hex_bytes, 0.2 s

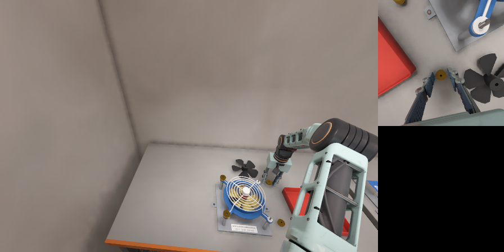R 446 751 521, 0 100 -1, -94 1 35, 42. Base. Camera 1575, 0 59 81, 100 0 0

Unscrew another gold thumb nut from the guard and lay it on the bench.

8017FF6D07FD802990B1C800800800
